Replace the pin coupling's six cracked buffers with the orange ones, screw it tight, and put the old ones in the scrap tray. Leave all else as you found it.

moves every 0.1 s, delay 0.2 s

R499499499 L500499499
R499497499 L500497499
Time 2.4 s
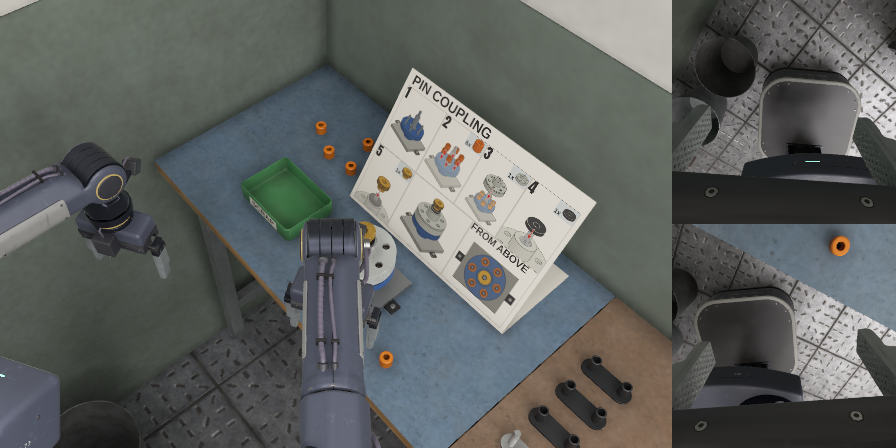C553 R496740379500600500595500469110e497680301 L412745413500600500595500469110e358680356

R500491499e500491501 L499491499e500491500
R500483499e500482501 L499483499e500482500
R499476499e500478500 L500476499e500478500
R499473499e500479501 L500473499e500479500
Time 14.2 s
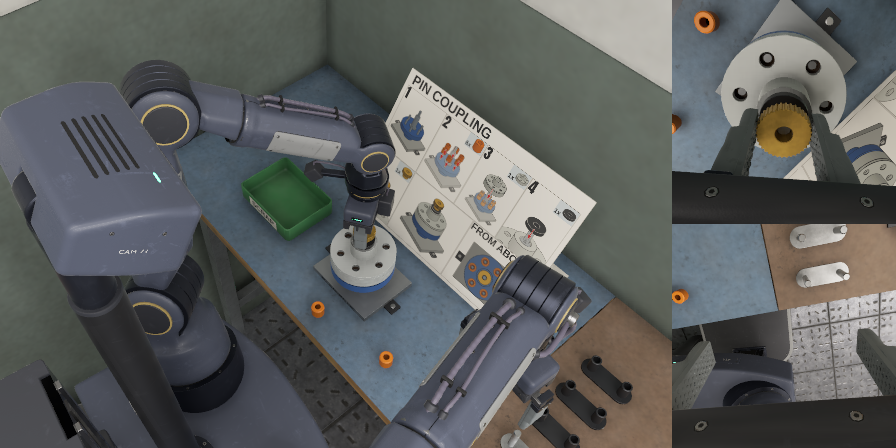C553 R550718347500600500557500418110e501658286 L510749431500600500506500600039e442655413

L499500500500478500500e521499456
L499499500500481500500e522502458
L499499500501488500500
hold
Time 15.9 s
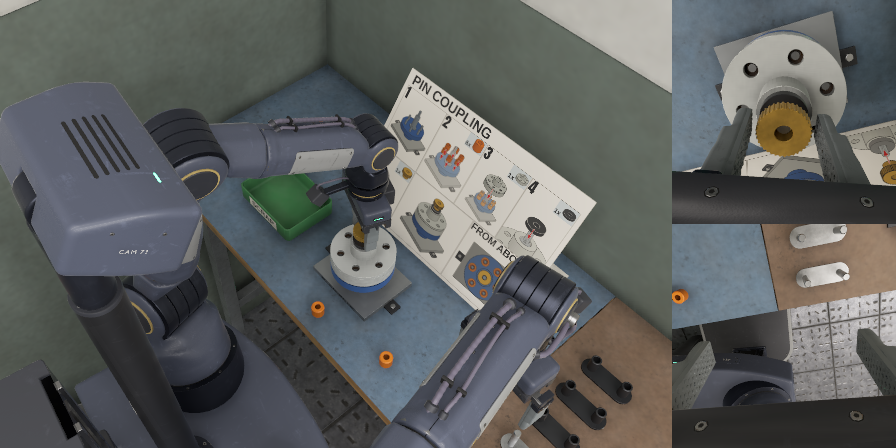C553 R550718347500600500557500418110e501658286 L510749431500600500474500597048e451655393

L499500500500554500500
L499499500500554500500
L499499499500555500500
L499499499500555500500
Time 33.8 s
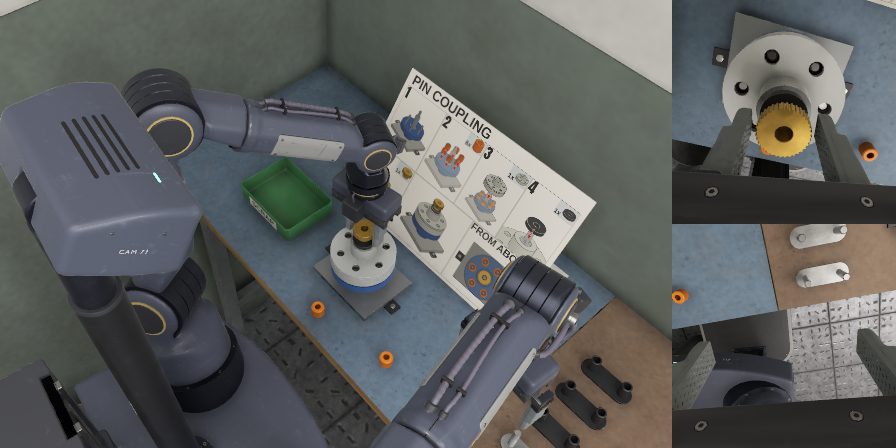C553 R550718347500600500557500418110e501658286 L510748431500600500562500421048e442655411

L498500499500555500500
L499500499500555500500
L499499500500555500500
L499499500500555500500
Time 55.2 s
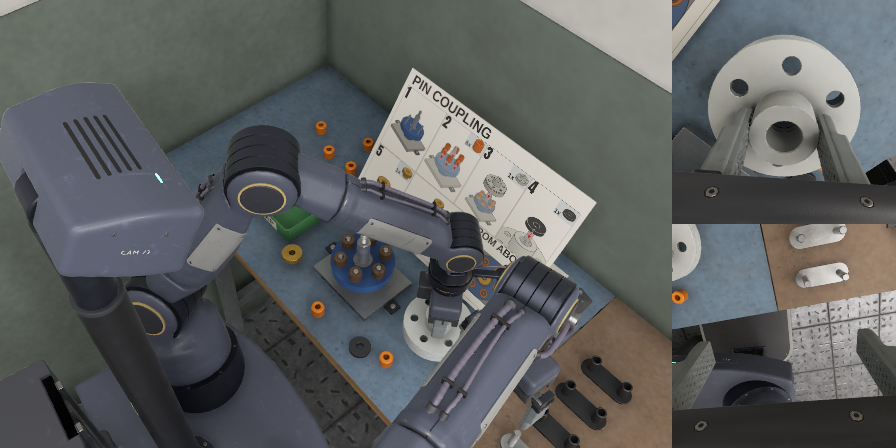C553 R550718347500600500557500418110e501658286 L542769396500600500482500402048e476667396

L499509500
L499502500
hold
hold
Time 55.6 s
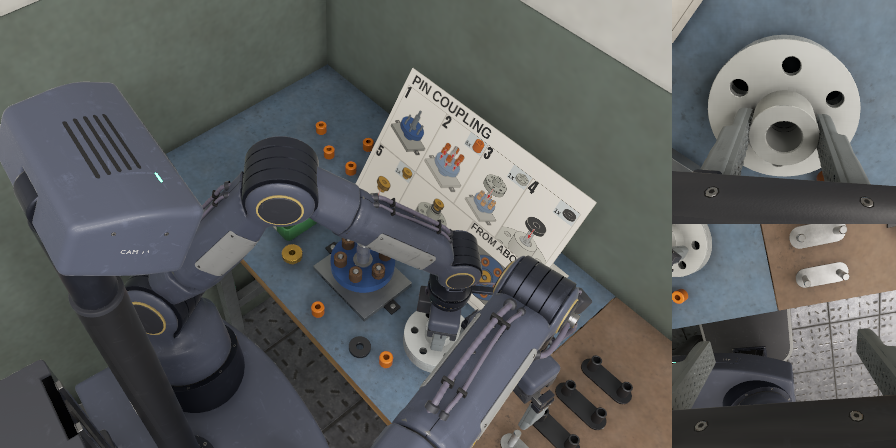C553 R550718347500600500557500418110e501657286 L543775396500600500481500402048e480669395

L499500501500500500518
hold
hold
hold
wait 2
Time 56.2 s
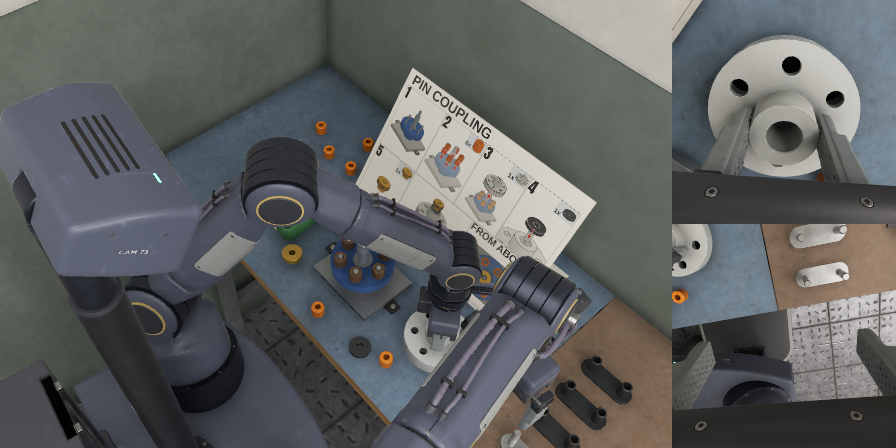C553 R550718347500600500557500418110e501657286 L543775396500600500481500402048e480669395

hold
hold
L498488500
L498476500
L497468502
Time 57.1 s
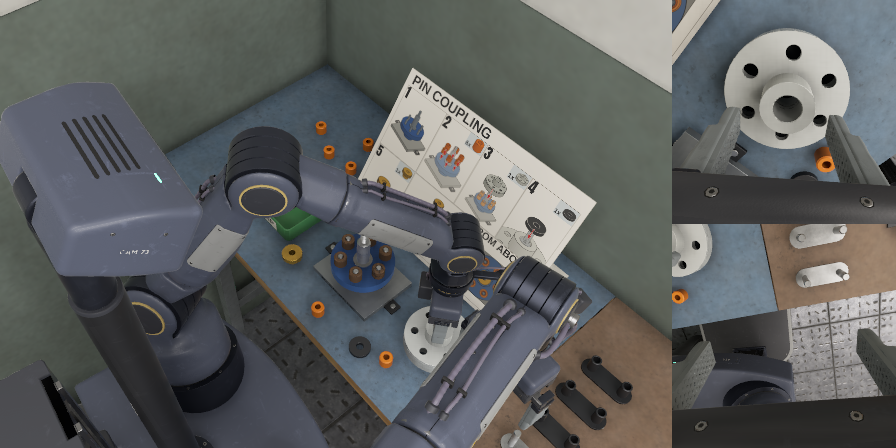C553 R550718347500600500557500418110e501657286 L542763397500600500482500402066e474665396

L472497543500487500500
L472500544500486500500
L472500543500486500500
L476500537500489500500e488497510
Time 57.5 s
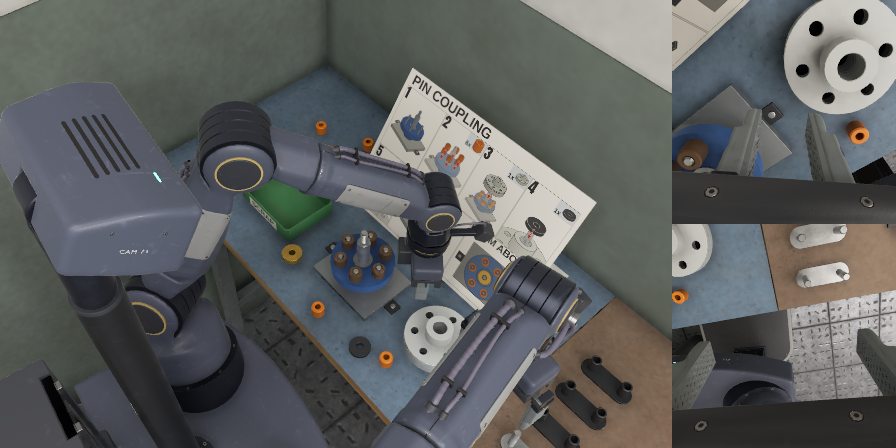C553 R550718347500600500557500418110e501657286 L532759413500600500499500400034e465661403

L482500528500492500500
L487500520
L491499513500498500500
L495499506
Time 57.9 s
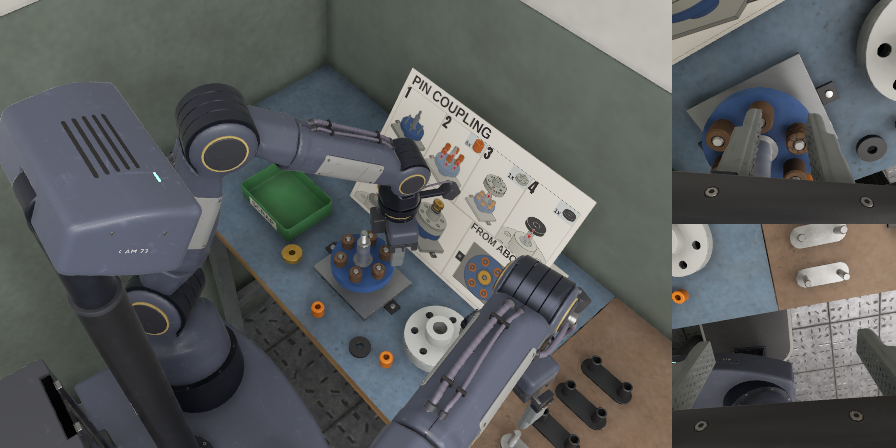C553 R550718347500600500557500418110e501658286 L523759429500600499516499401034e459659408

hold
hold
L500508500501500500500
L500517500
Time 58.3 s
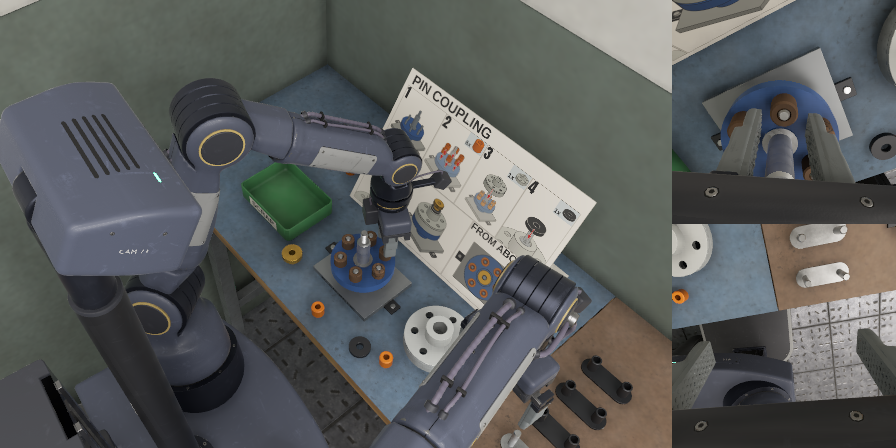C553 R550718347500600500557500418110e501658286 L521759433500600499518499402034e458659410

L499518500
L499514500
L499507500
L499502499
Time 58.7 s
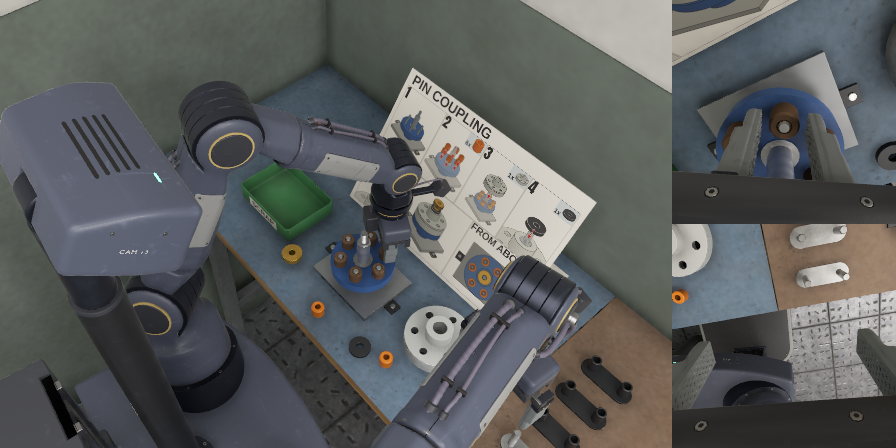C553 R550718347500600500557500418110e501658286 L521764433500600500518500402034e461660410

hold
L499499499500500500476
L499499500
hold
hold
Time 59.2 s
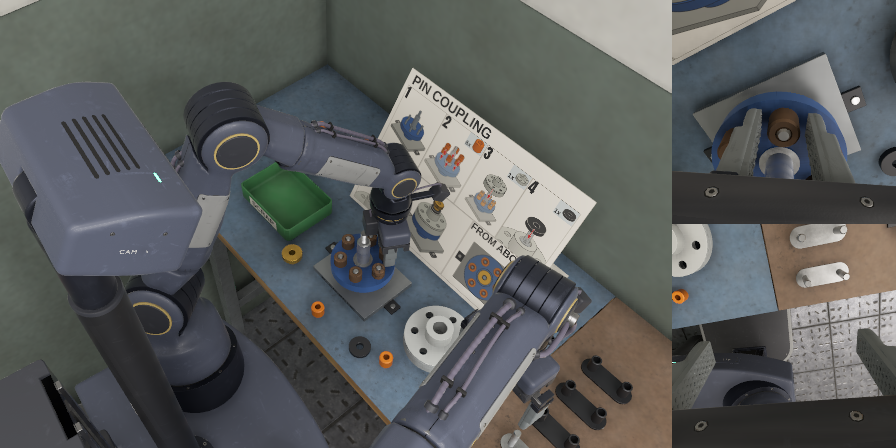C553 R550718347500600500557500418110e501658286 L521766433500600500518500402034e462661410

hold
hold
hold
hold
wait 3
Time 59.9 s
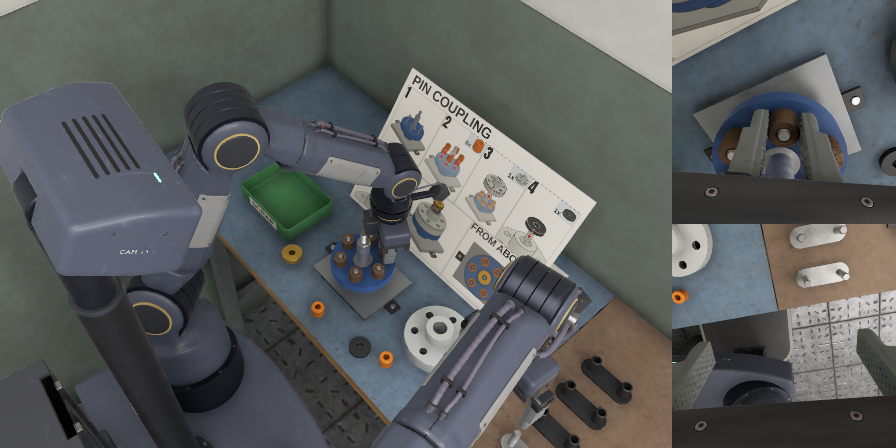C553 R550718347500600500557500418110e501658286 L521766433500600500518500402023e462661410

hold
L499488500
L499474500
L497460502
L494455505
L486464513
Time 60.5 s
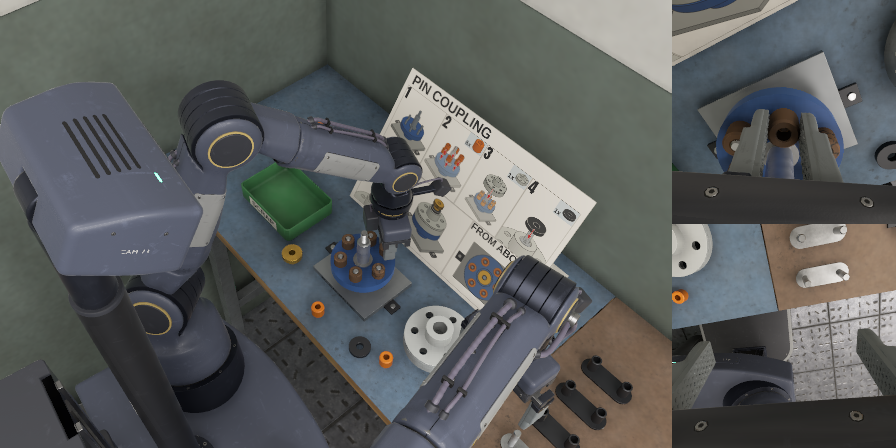C553 R550718347500600500557500418110e501658286 L521761433500600500518500402023e459660410

L477476522
L470495530
L465510535
L465521535
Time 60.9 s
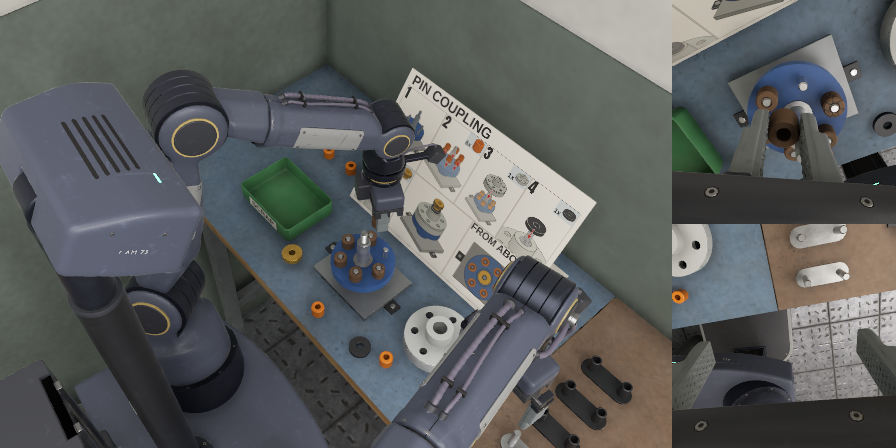C553 R550718347500600500557500418110e501658286 L516746438501600500518500402023e448656412

L465526534e496502510
L467528533
L469528531
L467530532
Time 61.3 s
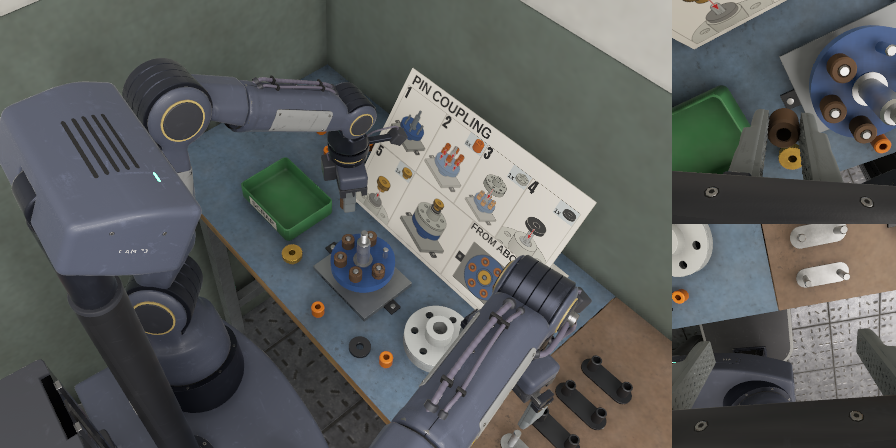C553 R550718347500600500557500418110e501658286 L499755455500600500518500402023e443657418

L468530532
L468530531
L470529530
L476524523
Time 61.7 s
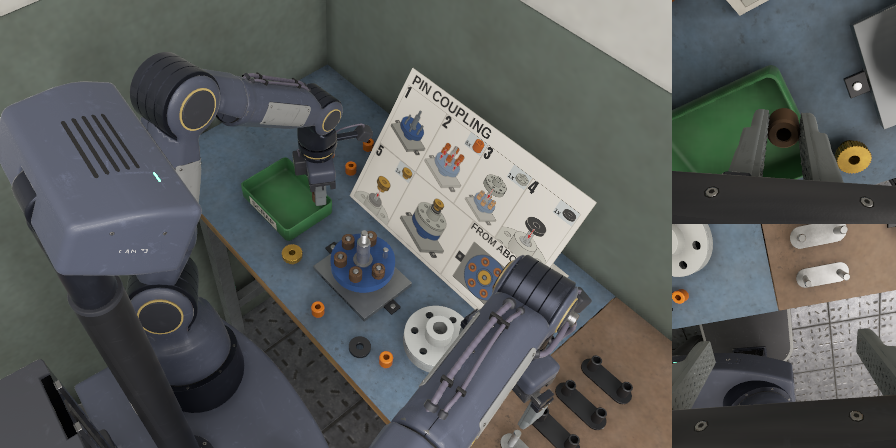C553 R550718347500600500557500418110e501658286 L486769469500600500518500402023e446660426

L482520517
L490514509
L495510504
L498505501
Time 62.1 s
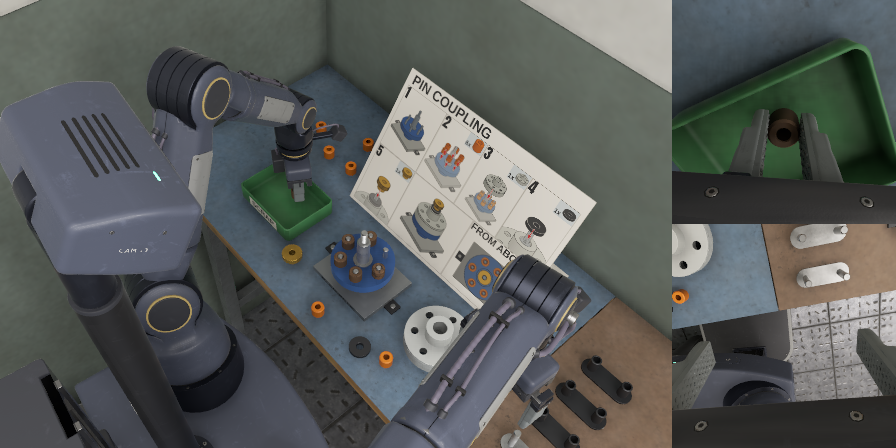C553 R550718347500600500557500418110e501658286 L477778478500600500518500402023e448663432

hold
hold
L500500500500500500511
hold
hold
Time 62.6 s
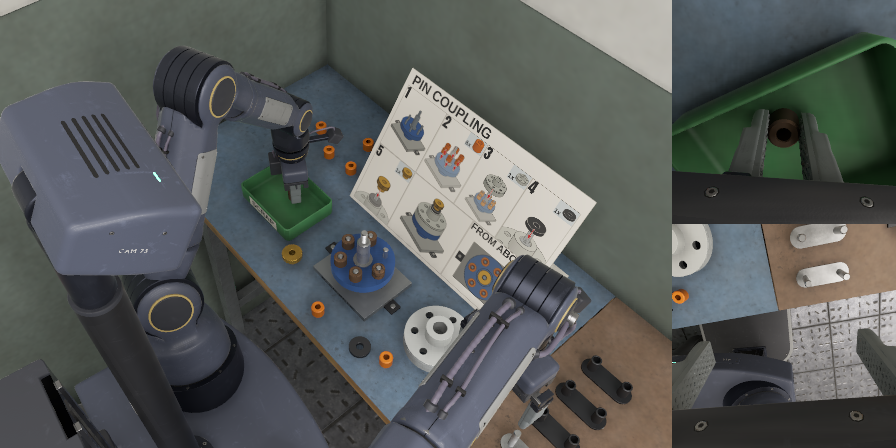C553 R550718347500600500557500418110e501658286 L476781479500600500518500402023e449665434

L499499499
L499499499
hold
hold
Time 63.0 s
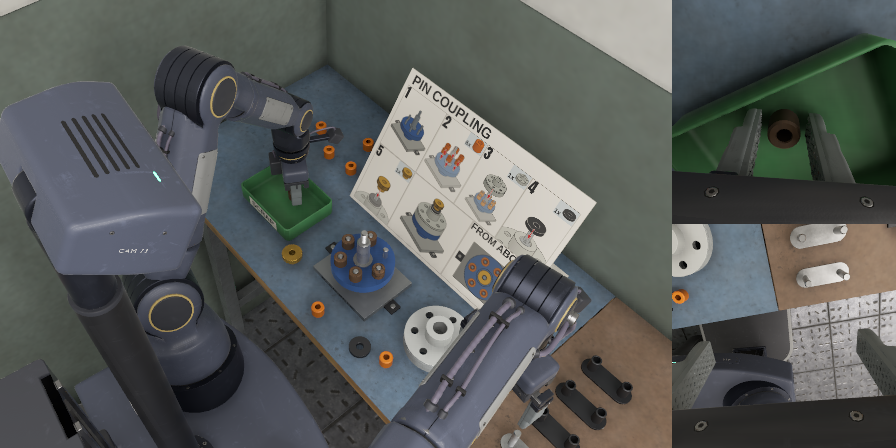C553 R550718347500600500557500418110e501658286 L476781479500600500517500402034e449665434

hold
L499488499
L500477498
L504470489
L510470478
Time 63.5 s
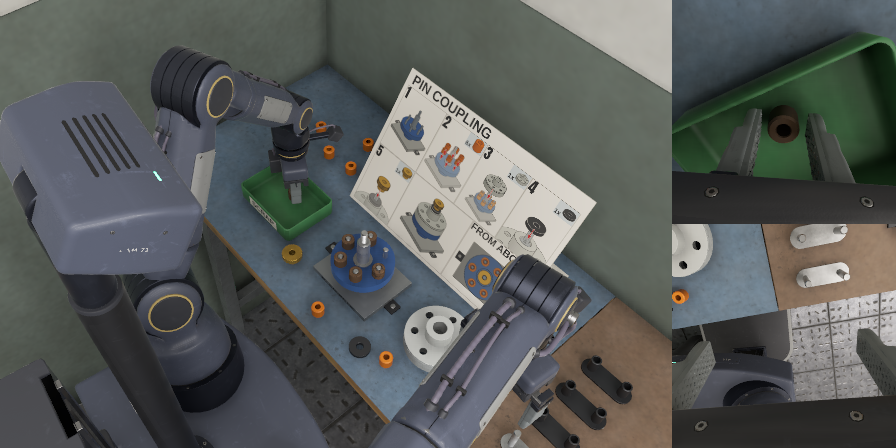C553 R550718347500600500557500418110e501658286 L476778479500600500518500402034e448664433

L515475466
L519482458e489490478
L521485453e491491480
L520487453
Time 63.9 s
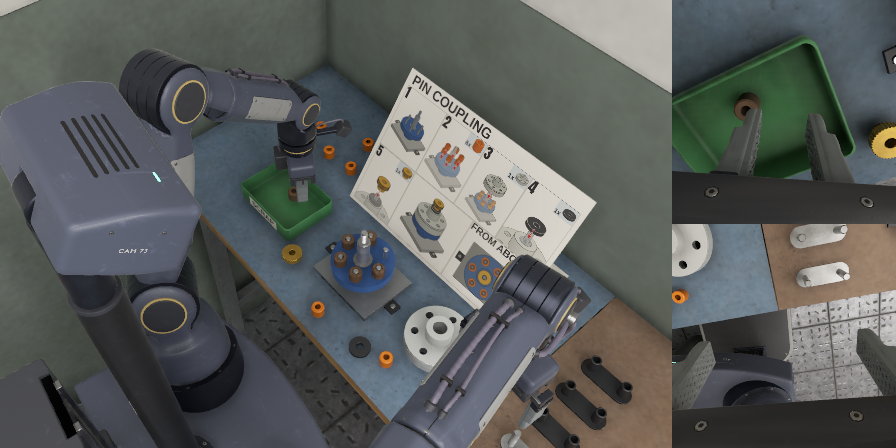C553 R550718347500600500557500418110e501658286 L481767469500600500518500402034e440659425

L520487454
L521487453
L521487453
L520489455
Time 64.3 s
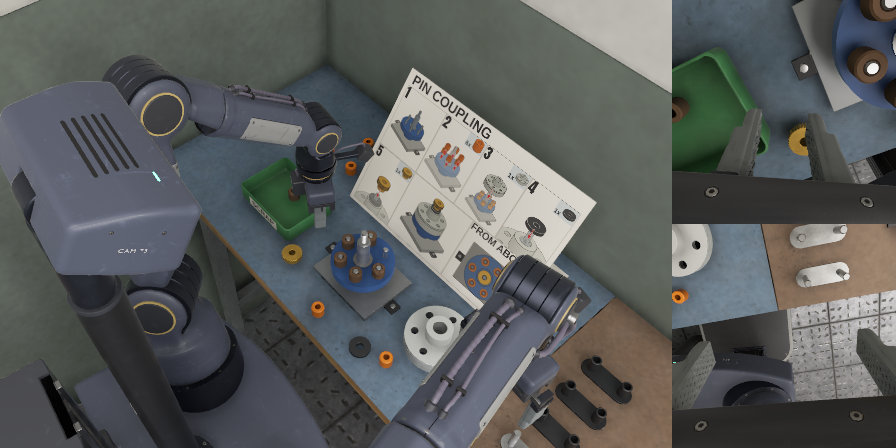C553 R550718347500600500557500418110e501657286 L491760446500600500518500402034e435655416

L515495464
L511502473
L506512485
L501519495
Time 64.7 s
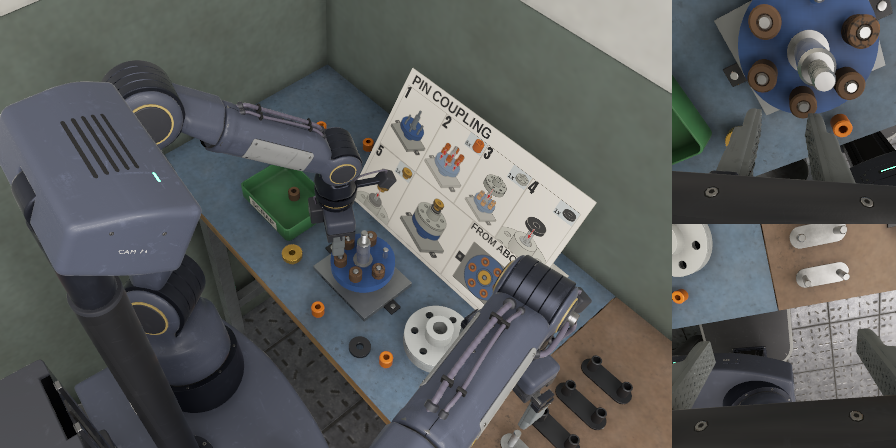C553 R550718347500600500557500418110e501657286 L499758430500600500518500402034e437655413

L499519500
L499514500
L499508499
hold
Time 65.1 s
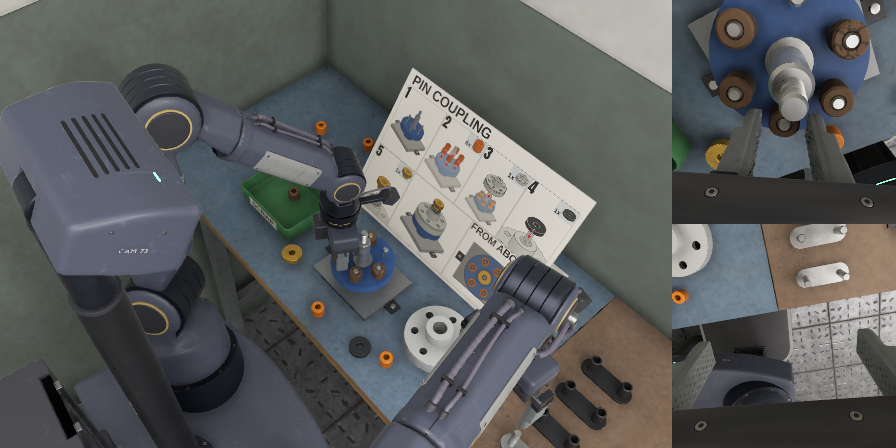C553 R550718347500600500557500418110e501657286 L499766429500600500518500402034e443655412

L499499500
L499499500500500500476
hold
hold
hold
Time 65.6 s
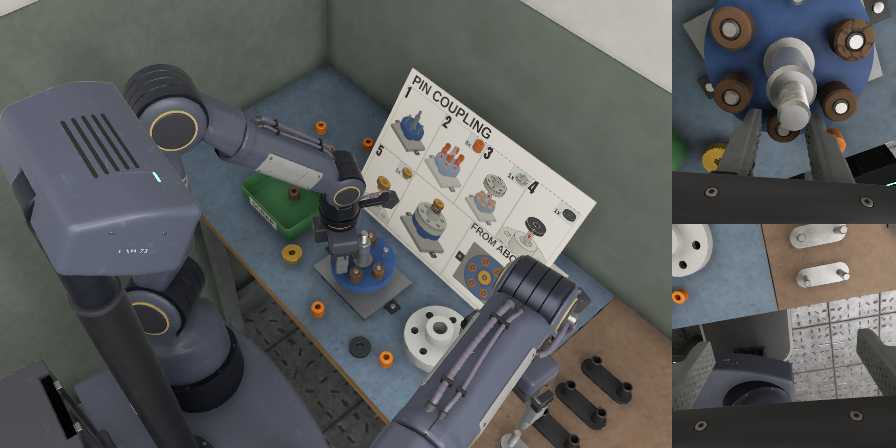C553 R550718347500600500557500418110e501657286 L499766429500600500518500402034e443655412

hold
hold
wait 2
L499488500
L499477500
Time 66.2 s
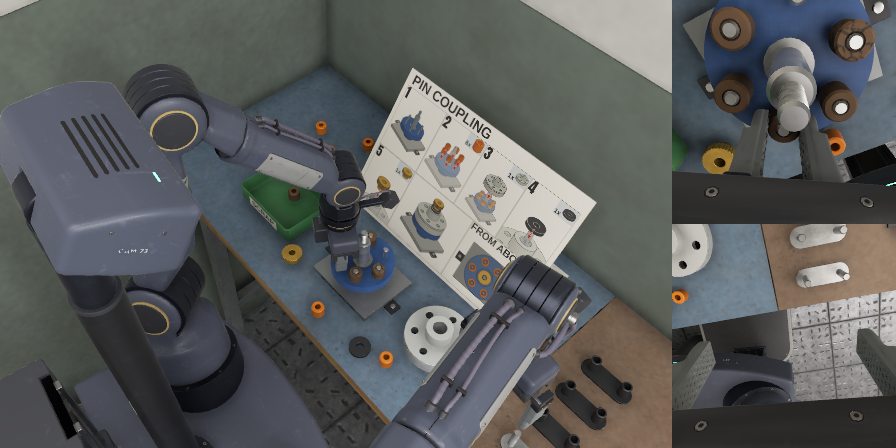C553 R550718347500600500557500418110e501657286 L499766429500600500518500402023e443655412

L498473501
L496477504
L489489513
L481502523
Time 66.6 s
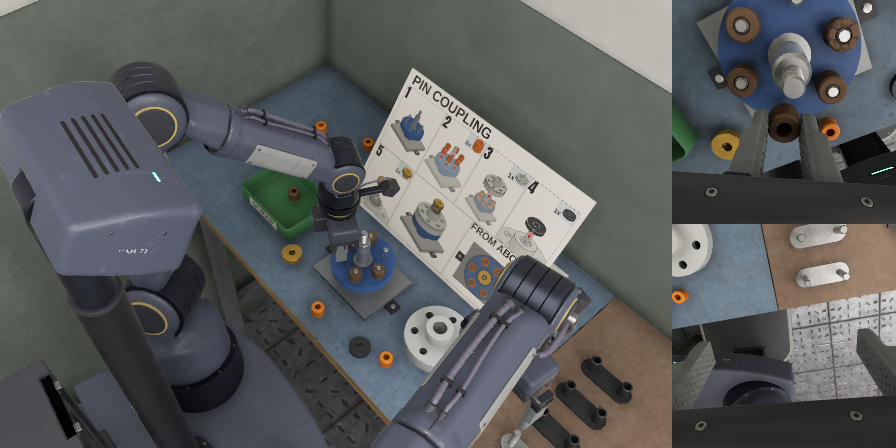C553 R550718347500600500557500418110e501657286 L499757430500600500518500402023e436654413

L475511532
L470517538e496502506
L469519540
L469519539
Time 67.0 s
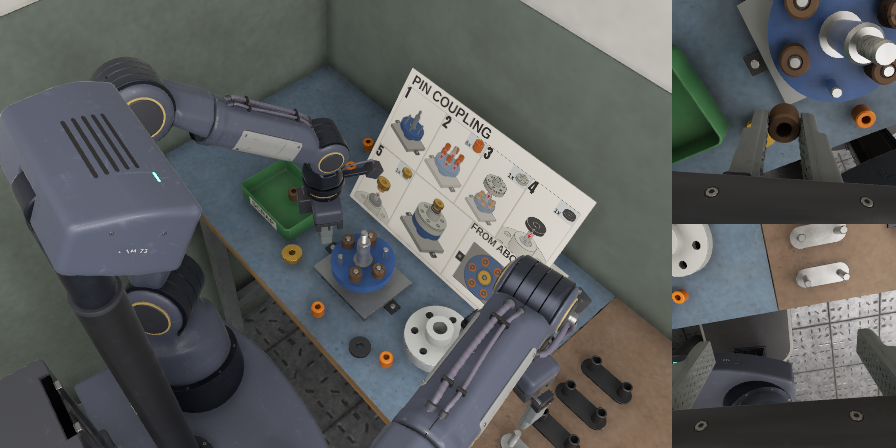C553 R550718347500600500557500418110e501657286 L491759440500600500517500402023e432655415

L468519540
L469519540
L471520537
L473522535
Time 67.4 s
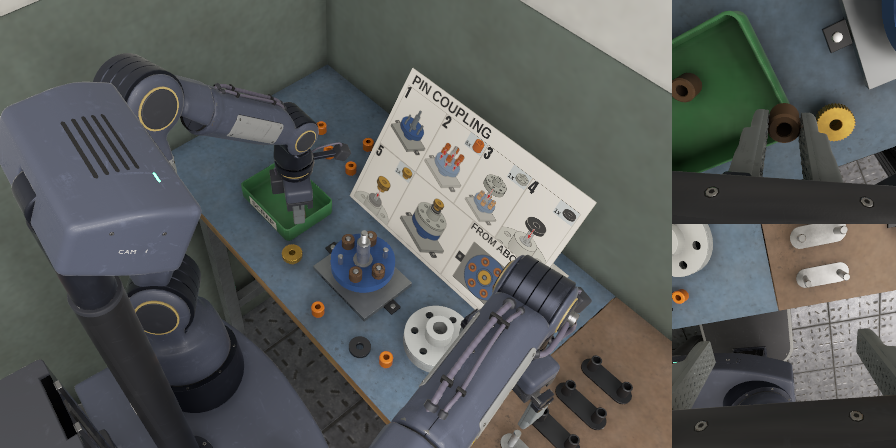C553 R550718347500600500557500418110e501658286 L478768458500600499518499402023e433656420

L481520525
L488518515
L493514507
L497510502
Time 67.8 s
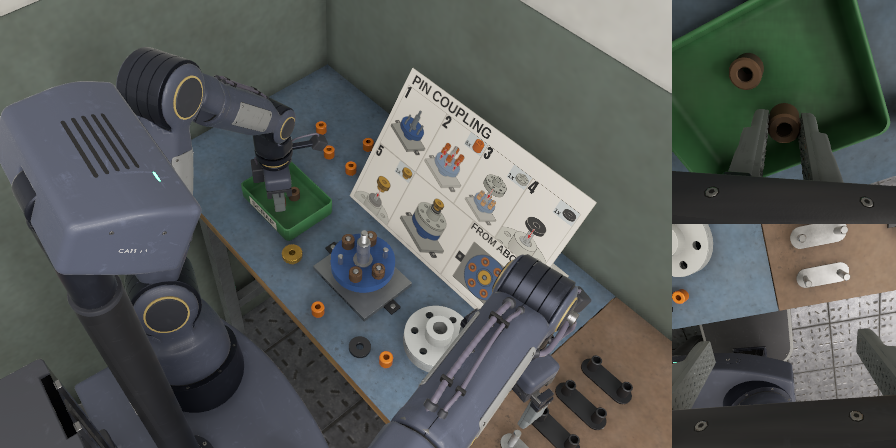C553 R550718347500600500557500418110e501658286 L468777471500600499518500402023e439660427

L499506500
hold
hold
hold
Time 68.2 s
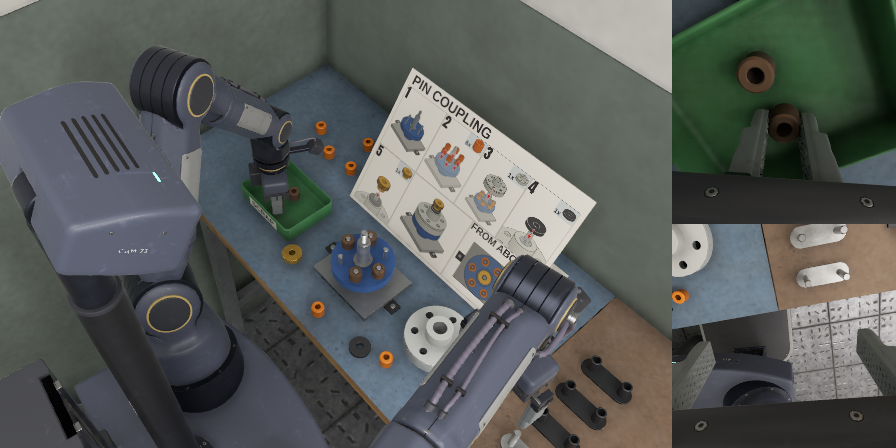C553 R550718347500600500557500418110e501658286 L467781472500600500518500402023e442661430

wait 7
L499499499500500500511
hold
hold
hold
hold
hold
hold
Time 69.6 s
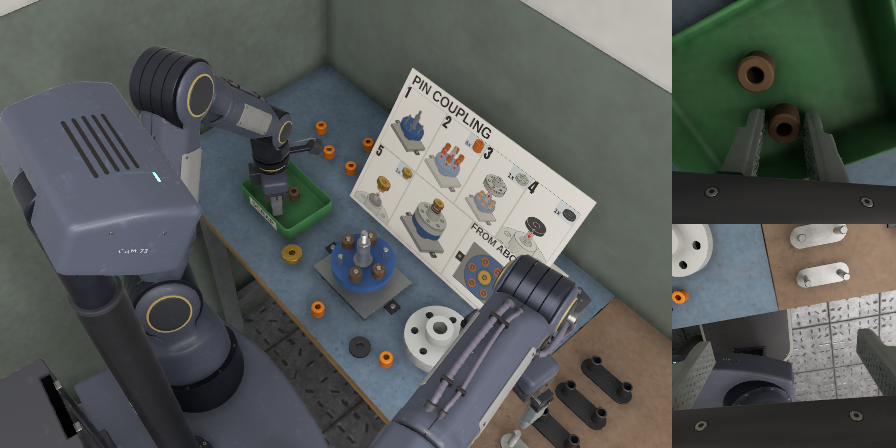C553 R550718347500600500557500418110e501658286 L467781472500600500517500402034e442661430

hold
L500489500
L502477499500499500500
L509470493500494500500
L519470486500487500500
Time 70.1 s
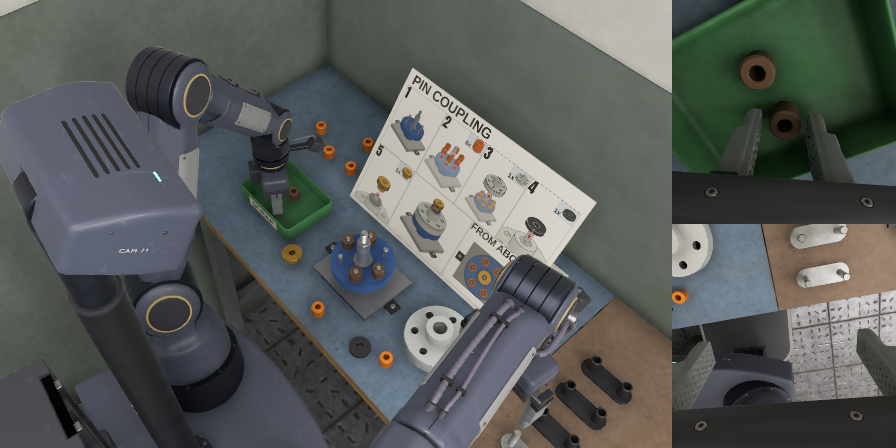C553 R550718347500600500557500418110e501658286 L467778472500600500518500402034e441661429

L531475479500479500500
L539482474500473500500
L541486471500471500500
L543487470500470500500
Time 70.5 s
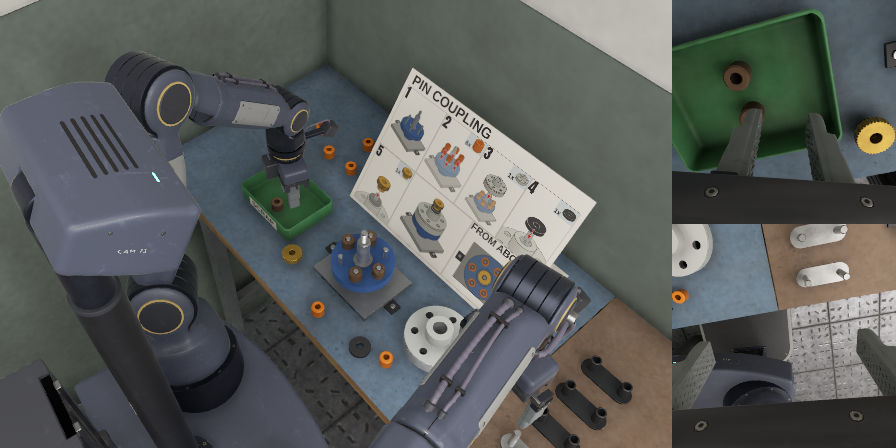C553 R550718347500600500557500418110e501658286 L479766464500600500545500411034e438657421

L543487470500470499500
L541487471500471499500e524499479
L542487471500471499500
L540489472500473500500
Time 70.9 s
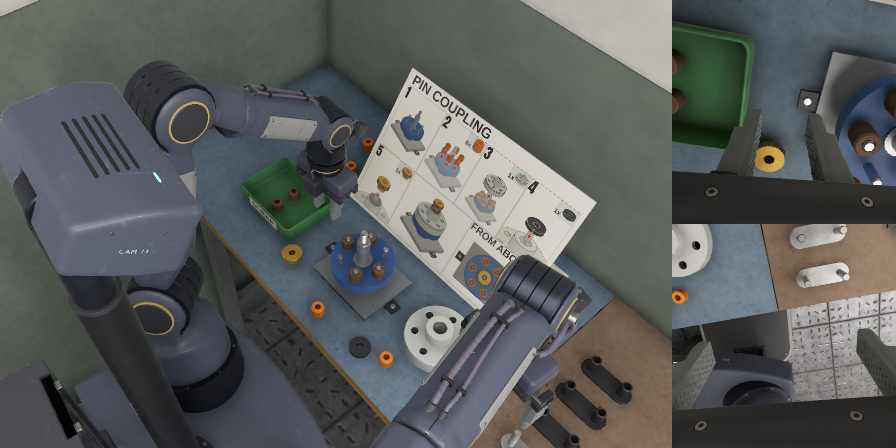C553 R550718347500600500557500418110e501658286 L496761453500600500575500434034e444657416

L534495477500480500500
L524502484500489499500
L512512491499495499500
L503519497
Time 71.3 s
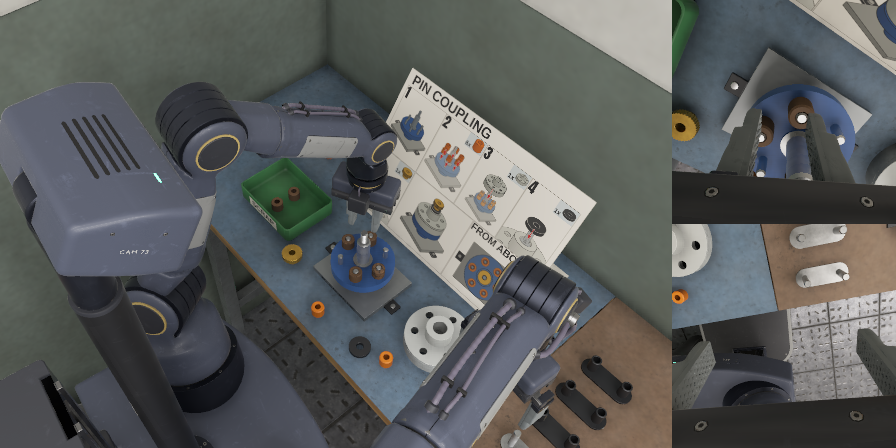C553 R550718347500600500557500418110e501658286 L512758442500600501593501463034e455657406

L499519501
L499515500500500500476
L498508500
hold
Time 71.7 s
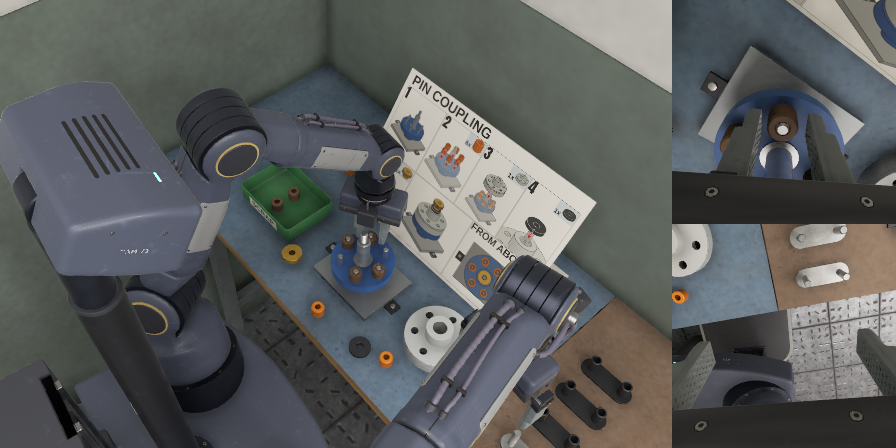C553 R550718347500600500557500418110e501658286 L514765441500600500594500465034e461660406

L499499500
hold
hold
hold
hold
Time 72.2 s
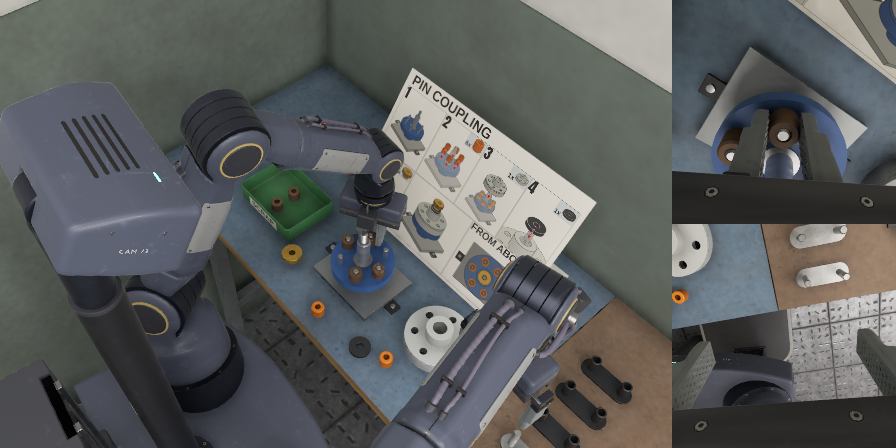C553 R550718347500600500557500418110e501658286 L514767441500600500594500465023e462660406

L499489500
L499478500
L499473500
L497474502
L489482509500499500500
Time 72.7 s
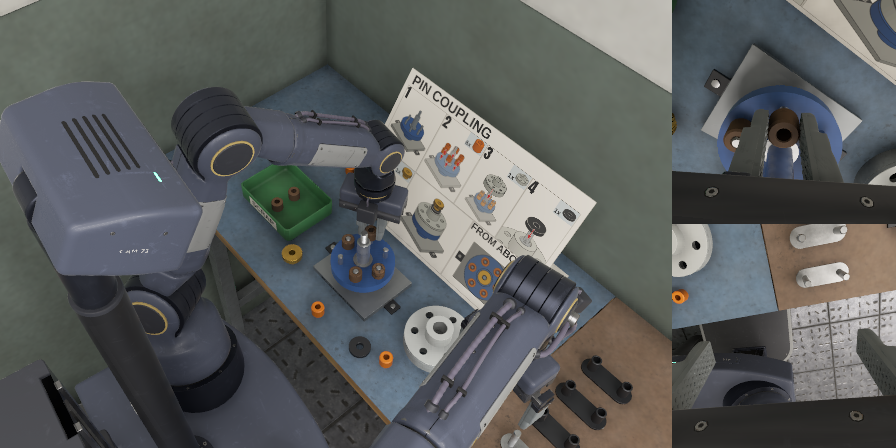C553 R550718347500600500557500418110e501658286 L514761441500600500594500465023e460659406

L480491518500497500500
L471500527500495500500
L465505532500493500500
L463510533500493500500e491500512
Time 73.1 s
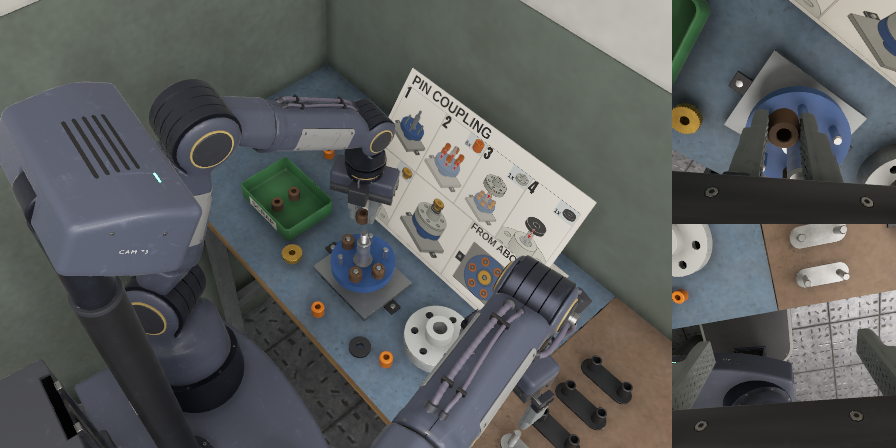C553 R550718347500600500557500418110e501658286 L508754447500600500595500468023e453657407

L464514533500493500500e497502512
L467520531501493500500
L469526529501492500500
L474533523500493500500
